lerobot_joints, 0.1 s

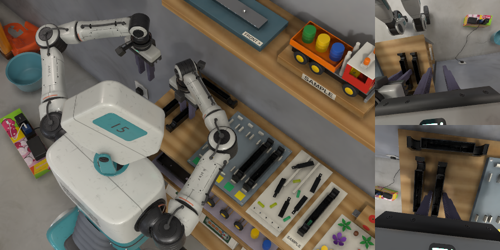R joints 94 -10 -94 60 96 -87 70, 473 108 18, 0 0 -100, -1 -100 0, 34. L joints 106 56 -89 104 103 -102 50, 439 276 131, 0 0 -100, -2 100 0, 36. Torso joints 246. Base. Camera -254 -656 1734, 35 37 -86, 70 -71 -2
{"right_j1.pos": 93.6, "right_j2.pos": -10.3, "right_j3.pos": -94.5, "right_j4.pos": 59.7, "right_j5.pos": 95.8, "right_j6.pos": -87.4, "right_j7.pos": 70.3, "right_grip.pos": 27, "left_j1.pos": 106.5, "left_j2.pos": 55.7, "left_j3.pos": -89.4, "left_j4.pos": 103.7, "left_j5.pos": 102.6, "left_j6.pos": -101.6, "left_j7.pos": 50.4, "left_grip.pos": 28, "t1.pos": 246.5, "forward.pos": 0.0, "left.pos": 0.0, "turn_left.pos": 0.0}

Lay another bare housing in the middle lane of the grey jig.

{"right_j1.pos": 93.6, "right_j2.pos": -10.3, "right_j3.pos": -94.5, "right_j4.pos": 59.7, "right_j5.pos": 95.8, "right_j6.pos": -87.4, "right_j7.pos": 70.3, "right_grip.pos": 13, "left_j1.pos": 106.5, "left_j2.pos": 55.7, "left_j3.pos": -89.4, "left_j4.pos": 103.7, "left_j5.pos": 102.6, "left_j6.pos": -101.6, "left_j7.pos": 50.4, "left_grip.pos": 28, "t1.pos": 246.5, "forward.pos": -0.2, "left.pos": 0.0, "turn_left.pos": 0.0}
